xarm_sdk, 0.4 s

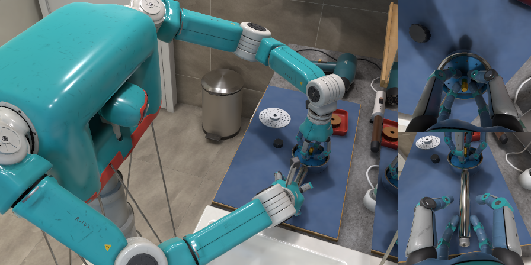R 508 93 49, 9 77 -64, 64 -53 -55, 46, tips 0 -36 123, 35 0 123, 0 24 125, -24 0 125. L 530 256 48, 0 0 -100, 38 92 0, 20, tips 0 16 122, 17 0 122, 0 -17 122, -17 0 122. Base. Camera 544 -600 832, -28 70 -66, 93 36 -2
right.set_servo_cartesian([508.2, 93.0, 48.9, -139.2, -32.9, 25.2])
right.set_gripper_position(309)
right.move_thumb(0.0, -35.5, 123.4)
right.move_index(35.1, 0.0, 123.0)
right.move_middle(0.0, 23.7, 125.3)
right.move_ring(-24.1, 0.0, 125.3)
left.set_servo_cartesian([530.3, 255.9, 47.9, -180.0, 0.0, 157.5])
left.set_gripper_position(135)
left.move_thumb(0.0, 16.4, 122.3)
left.move_index(16.9, 0.0, 122.1)
left.move_middle(0.0, -17.0, 122.3)
left.move_ring(-17.1, 0.0, 122.2)
base.move(0.0, 0.0, 0.0)

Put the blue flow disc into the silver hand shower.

right.set_servo_cartesian([508.3, 93.0, 49.0, -139.2, -32.9, 25.3])
right.set_gripper_position(209)
right.move_thumb(0.0, -35.7, 123.4)
right.move_index(35.6, 0.0, 123.6)
right.move_middle(0.0, 15.8, 122.6)
right.move_ring(-15.8, 0.0, 122.7)
left.set_servo_cartesian([529.9, 256.1, 54.7, -179.9, 0.0, 157.5])
left.set_gripper_position(378)
left.move_thumb(0.0, 35.8, 123.0)
left.move_index(30.7, 0.0, 122.6)
left.move_middle(0.0, -33.1, 122.6)
left.move_ring(-30.8, 0.0, 122.6)
